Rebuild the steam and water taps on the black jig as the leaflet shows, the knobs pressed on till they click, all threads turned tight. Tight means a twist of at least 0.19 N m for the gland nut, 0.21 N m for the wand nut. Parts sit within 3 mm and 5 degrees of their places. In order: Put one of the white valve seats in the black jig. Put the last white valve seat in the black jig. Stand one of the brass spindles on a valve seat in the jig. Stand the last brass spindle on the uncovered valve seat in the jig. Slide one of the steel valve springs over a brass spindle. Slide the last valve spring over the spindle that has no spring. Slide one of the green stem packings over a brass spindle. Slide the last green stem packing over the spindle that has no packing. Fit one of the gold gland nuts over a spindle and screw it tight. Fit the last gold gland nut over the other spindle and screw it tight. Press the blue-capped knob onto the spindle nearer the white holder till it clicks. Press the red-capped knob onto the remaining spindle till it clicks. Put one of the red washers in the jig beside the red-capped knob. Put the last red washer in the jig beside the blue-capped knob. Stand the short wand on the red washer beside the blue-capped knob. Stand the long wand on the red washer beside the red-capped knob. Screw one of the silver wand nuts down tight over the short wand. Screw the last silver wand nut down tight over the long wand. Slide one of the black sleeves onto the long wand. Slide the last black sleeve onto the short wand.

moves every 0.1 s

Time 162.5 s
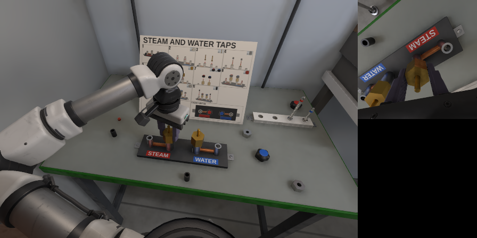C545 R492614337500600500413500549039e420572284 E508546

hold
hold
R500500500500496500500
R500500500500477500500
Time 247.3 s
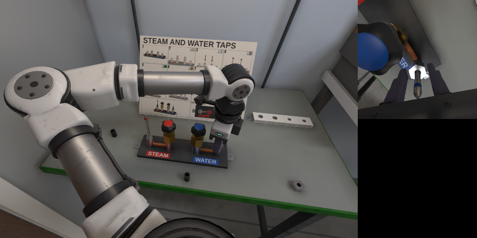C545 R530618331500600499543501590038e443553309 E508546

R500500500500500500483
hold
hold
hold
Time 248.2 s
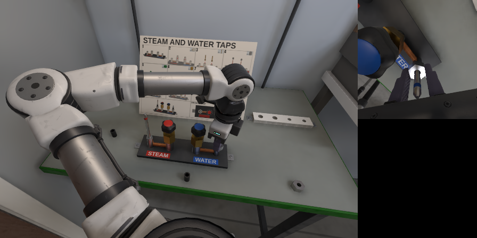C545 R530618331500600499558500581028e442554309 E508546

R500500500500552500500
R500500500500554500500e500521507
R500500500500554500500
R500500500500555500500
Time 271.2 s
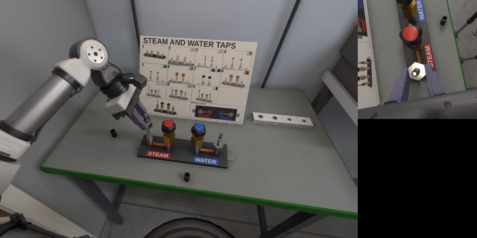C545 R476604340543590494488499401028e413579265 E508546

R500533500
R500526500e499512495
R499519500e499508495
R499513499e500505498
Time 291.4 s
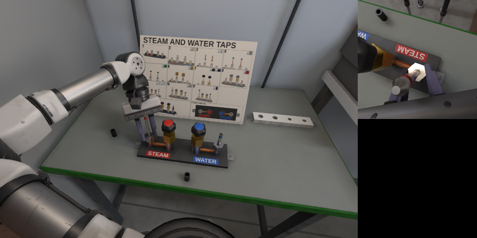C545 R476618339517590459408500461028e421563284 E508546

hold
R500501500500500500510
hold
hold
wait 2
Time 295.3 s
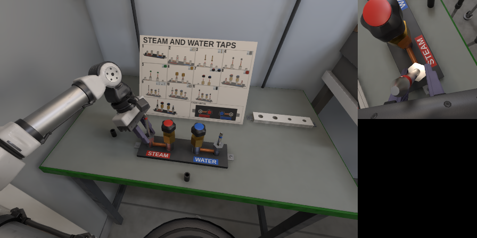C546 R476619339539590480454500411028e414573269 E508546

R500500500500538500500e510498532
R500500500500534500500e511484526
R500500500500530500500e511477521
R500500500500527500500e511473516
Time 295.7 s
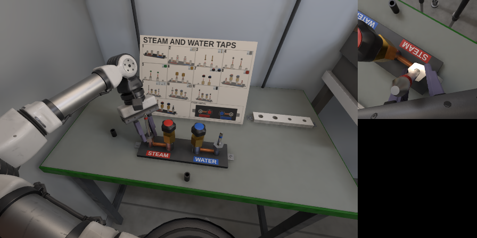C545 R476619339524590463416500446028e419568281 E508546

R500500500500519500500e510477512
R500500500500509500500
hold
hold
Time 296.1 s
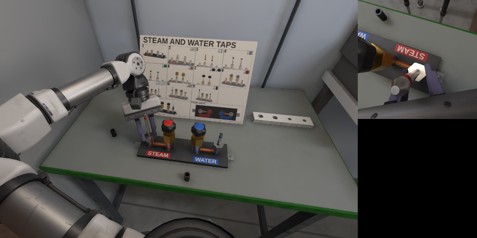C545 R476619339517590459408500461028e421562284 E508546

R500500500500500500510
hold
hold
hold
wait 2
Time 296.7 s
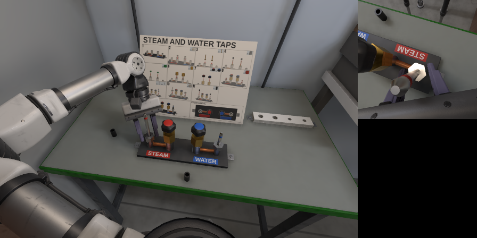C545 R476619339517590459408500461038e421562284 E508546

R500500500500498500500
R500500500500488500500
R500500500500477501500
R500500500500469500500
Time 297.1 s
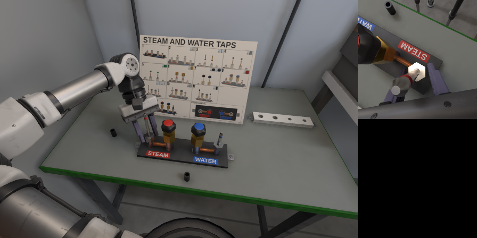C545 R476619339525590464419499441038e420562281 E508546

R501500500500464500500e491494472
R500500501500458500500
R500500501500453500500e492487459
R500500500500449500500
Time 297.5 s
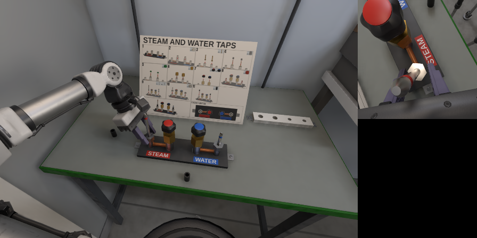C545 R476619339541590486470499404038e416559267 E508546

R500499500500447500500
R500500501501448500500e500487457
R500500501501451500500e500493462
R500500501500456499500e501495470
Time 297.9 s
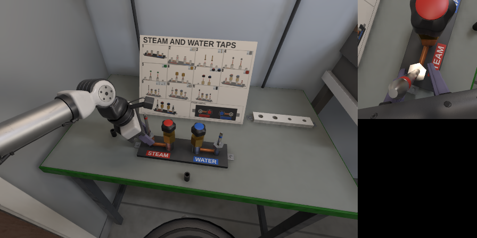C545 R476619340539590518543500410038e416553249 E508546

R499499501500461499500e501497478
R500500500500466499500e500503485
R500500500500472500483e499505492
R500500500500483500500
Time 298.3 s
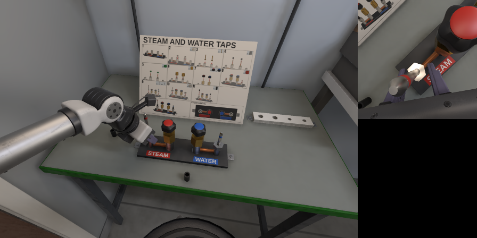C545 R476619340527590534578500438038e416553242 E508546

hold
hold
hold
hold
R500500500500501500500
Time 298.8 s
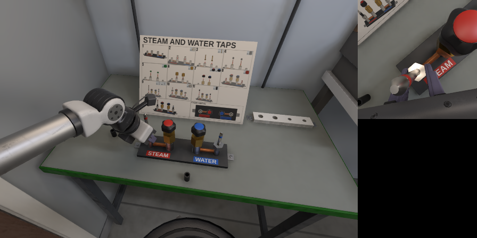C545 R476619340526590534580500440028e416552241 E508546

R500500500500509500500
R500500500500519500490
R500501500500526500500
R500501500500530500500
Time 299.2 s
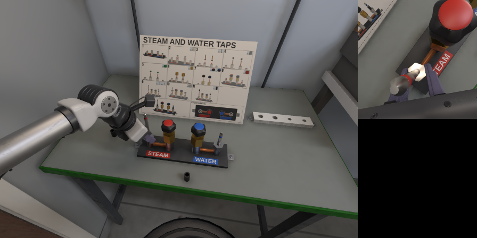C545 R476619340535590525559500419028e414559243 E508546

R500501500499535500500
R500501500499539500500
R500501500500542500500
R500501499500545500500
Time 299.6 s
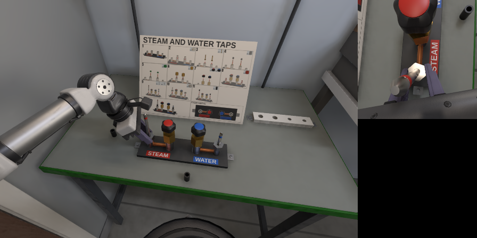C545 R476619339544590501504499400028e412569254 E508546

R500501499500547500500
R500501499500546500500
R500501500500544500500
R500501500500541500500
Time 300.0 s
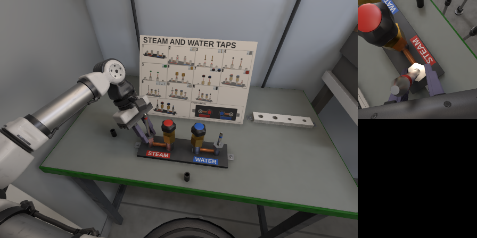C545 R476619339535590474441500419028e415574271 E508546

R500501500500537500500e510490528
R500501500500532501500e511472521
R500501500500528501500e511471517
R500501500500524500500e510478514
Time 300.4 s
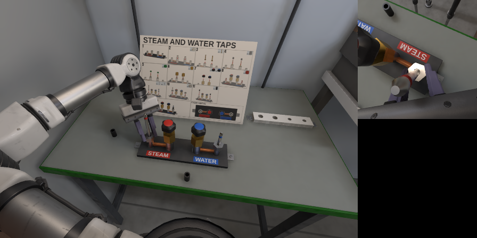C545 R476619339520590461411500454028e419566282 E508546

R500501500500514500500
R500501500500505500500
hold
hold
R500500500500499500510
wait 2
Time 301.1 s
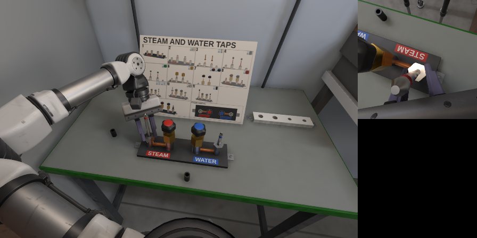C545 R476619339517590459408500461028e421563284 E508546

hold
hold
hold
hold
hold
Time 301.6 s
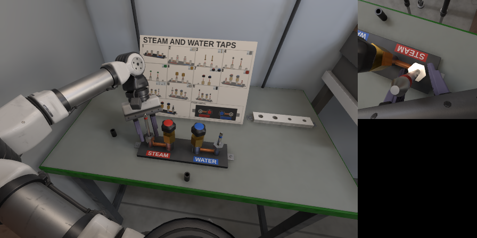C545 R476619339517590459408500461038e421563284 E508546

R500500500500498500500
R500501500500489500500
R500501500500478500500
R500500500500469500500e492494477
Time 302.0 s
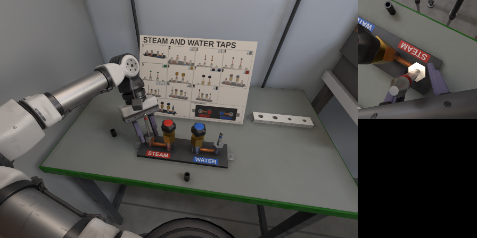C545 R476619339526590464419500442038e420564281 E508546

R501499500500464500500
R500500501500458501500
R500500501500453500500
R500500501501449500500e495483455
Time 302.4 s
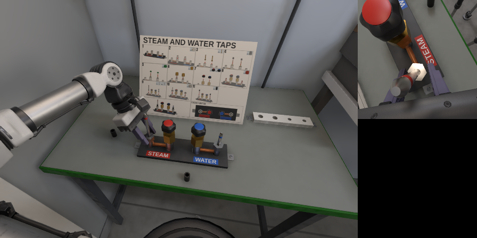C545 R476619339541590486470499405038e416560267 E508546

R500499500501447500500
R500500500500448500500e501483458
R500500501500451499500e501489462
R500500501500456499500e501496471
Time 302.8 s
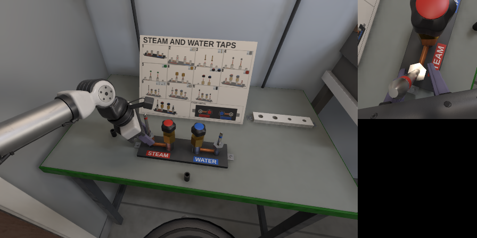C545 R476619340539590518543500410038e416552249 E508546

R500499500500461499500e500500477
R500500501500466500500e501498486
R499500501500471500483e501497491
R500500500500483500500
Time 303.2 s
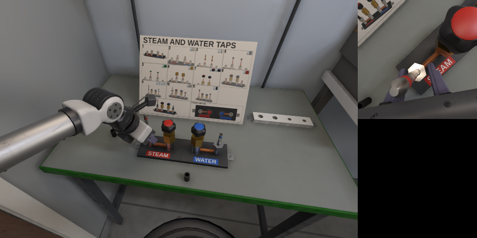C545 R476619340527590534579500438038e416552242 E508546

hold
R500500500500499500500
hold
R500500500
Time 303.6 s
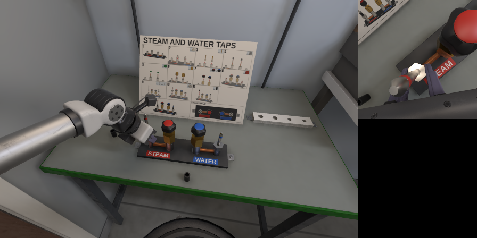C545 R476619340526590534580500440028e417551241 E508546

R500500500500502500500
R500500500500510500500
R500500500500519500490
R500500500500526500500
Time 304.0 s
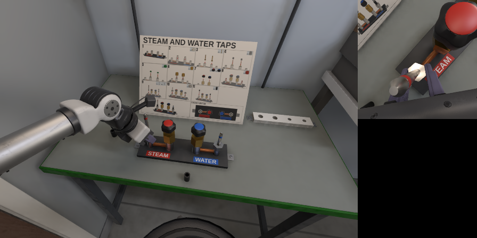C545 R476619340532590529567500426028e415555242 E508546

R500500500500530500500
R500500500500534500500
R500500500500538500500
R500500500500542500500
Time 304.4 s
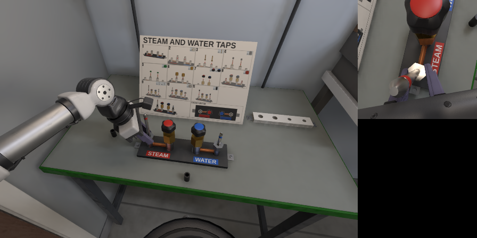C545 R476619339543590509520500402028e412566250 E508546

R500500499500545500500
R500500499500547500500
R500500499500547500500
R500500500500544500500
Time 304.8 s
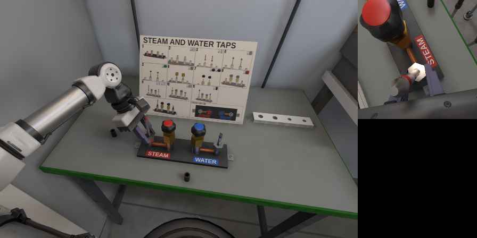C546 R476619339539590480454500411028e414573267 E508546

R500500500500541500500
R500500500500536501500e511490530
R500500500500532501500e511479523
R500500500500528500500e511474518
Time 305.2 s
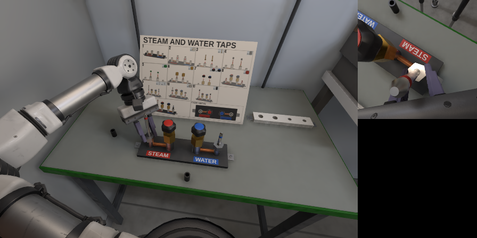C545 R476619339524590463416500446028e418570280 E508546

R499500500500523500500e510480515
R500500500500514501500
hold
hold
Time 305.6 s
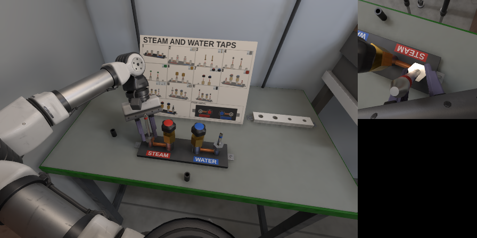C545 R476619339517590460408500461028e421565284 E508546

R500500500500500500510
hold
hold
hold
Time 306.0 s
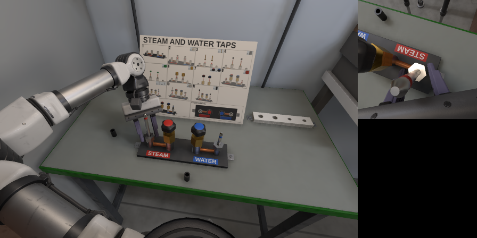C545 R476619339517590459408500461038e421565284 E508546

R500500500500498500500
R500500500500488500500
R500500500500477500500
R500500500500469500500
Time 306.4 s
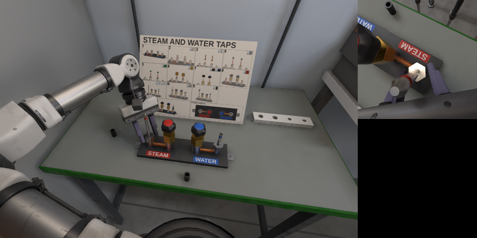C545 R476619339526590464419500441038e419565280 E508546

R500500500500464500500e492494474
R500500500500459500500
R500500501500454500500
R501500501500449500500
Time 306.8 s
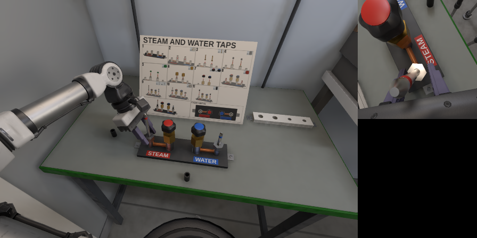C545 R476619339541590486470499405038e416562267 E508546

R500500501500447500500e498478453
R500499500500448500500
R500499500500450500500e503481462
R500500501500455499500e501494470
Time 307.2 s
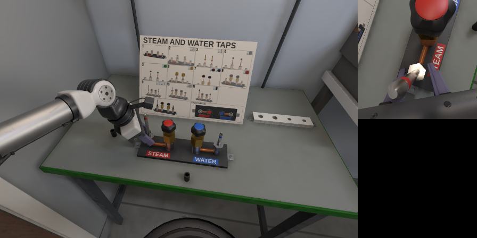C545 R476619340539590518543499410038e416553249 E508546

R499500501501461499500e500502477
R499500501500466500500e501500486
R500499501500472500483e501497491
R500500500500483500500
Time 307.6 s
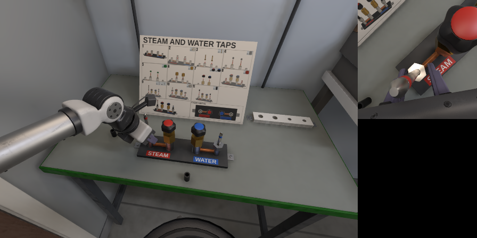C545 R476619340527590534578500438038e416552242 E508546

hold
hold
hold
hold
R500500500500501500500
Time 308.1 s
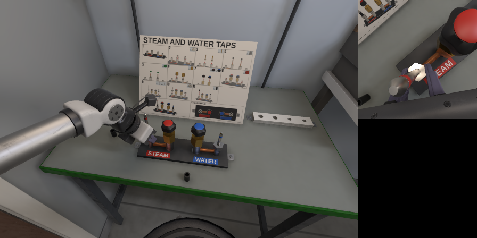C545 R476619340526590534580500440028e417551241 E508546

R500500500500508500500
R500500500500515500490
R500500500500520500500
R500500500500522500500
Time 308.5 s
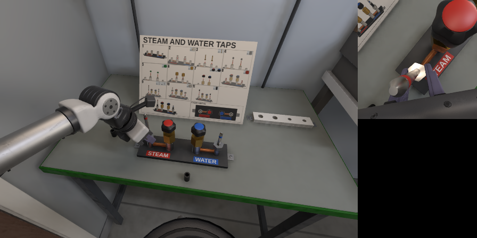C545 R476619340533590527564500423028e415557243 E508546

R500500500500524500500
R500500500500527500500
R500500500500530500500
R500500500500533500500
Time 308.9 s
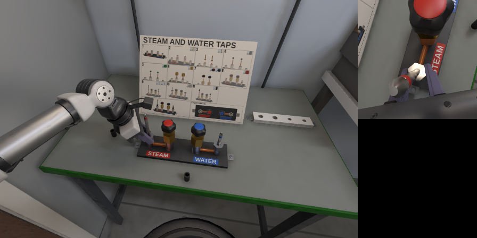C545 R476619339542590511527500404028e413566249 E508546

R500500500500535500500
R500500500500537500500
R500500500500538500500
R500500499500537500500
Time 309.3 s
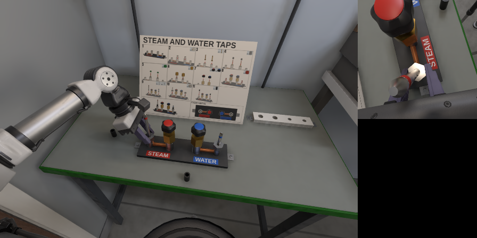C545 R476619339542590488473500404028e413572262 E508546

R500500499500536500500
R500500500500535500500
R500500500500532500500
R500500500500529500500e508496523
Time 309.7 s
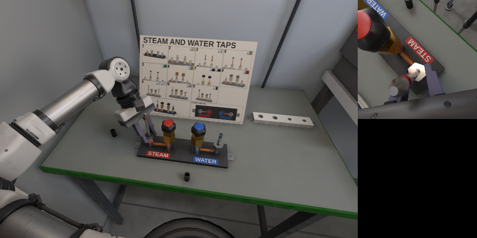C545 R476619339532590469430500428028e416574275 E508546

R500500500500526501500e509485520
R500500500500523501500e509475515
R500500500500521500500e509474512
R500500500500519500500
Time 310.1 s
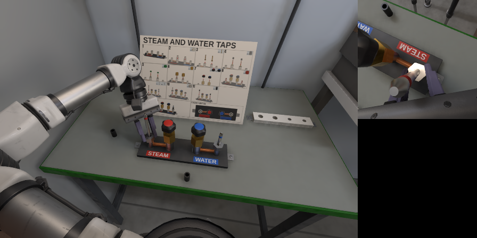C545 R476619339520590461411500454028e420566282 E508546

R500500500500512500500
R500500500500505500500
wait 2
R500500500500501500510
hold
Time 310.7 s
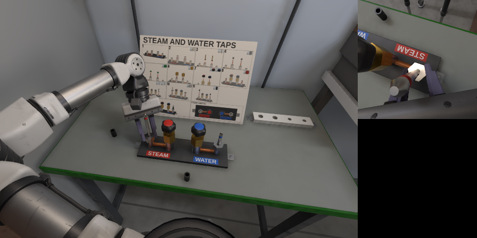C545 R476619339517590460408500461028e421565284 E508546

hold
hold
hold
hold
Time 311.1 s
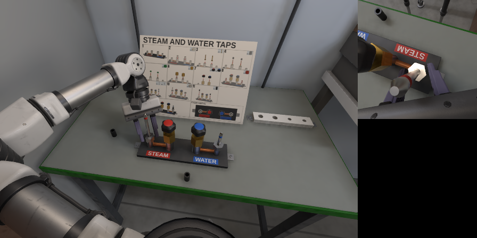C545 R476619339517590459408500461038e421565284 E508546

R500500500500494500500
R500501500500483500500
R500501500500472500500
R501500500500466500500e491494474
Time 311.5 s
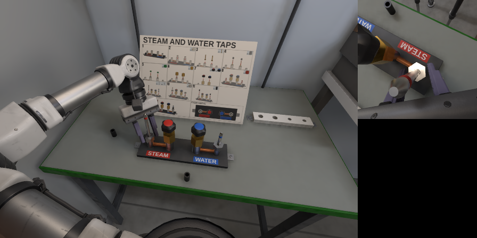C545 R476619339526590464419500441038e419565279 E508546

R501500500500461500500
R501501500500456500500
R500501501500451500500e492488456
R501500501500448500500
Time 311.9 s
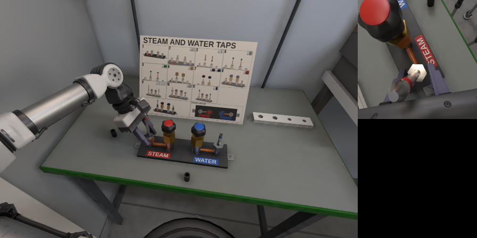C545 R476620339541590487470499405038e415561264 E508546

R501500501500447500500
R500501501500449500500e503478460
R499501501500453499500e503486467
R500501502500458499500e502493476
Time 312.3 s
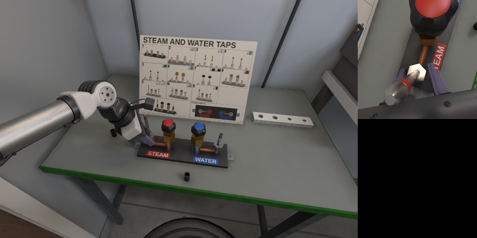C545 R476620340539590518543499410038e416553248 E508546

R500500502501463500500e502495483
R500500501500468500500e500500488
R499500500500477499462e500502493
R499500500500489499500
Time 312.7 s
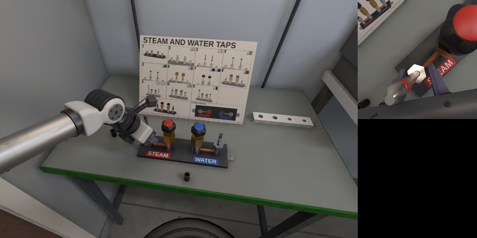C545 R476620340528590534578499438038e416552242 E508546

hold
hold
hold
hold
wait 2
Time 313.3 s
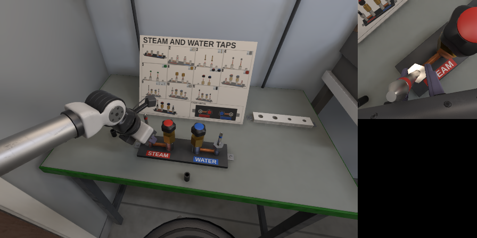C545 R476620340527590534580499440028e416552242 E508546

R501501500500506501500
R501501500500512501500
R501501500500516500500
R501501500500516500500
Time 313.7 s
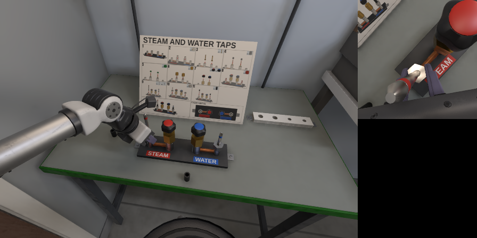C545 R476620340531590530570499429028e415556243 E508546

R501501500500515500500
R501501500500515500500
R501501500500515500500
R501501500500515500500
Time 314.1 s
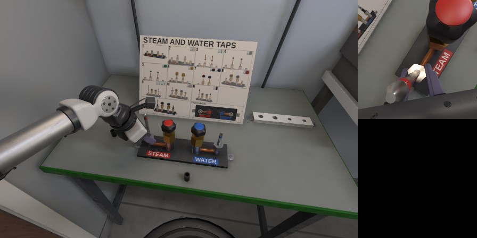C545 R476620340536590524556499417028e414561245 E508546

R501501500500515500500
R501501500500515500500
R501501500500515500500
R501501500500515500500
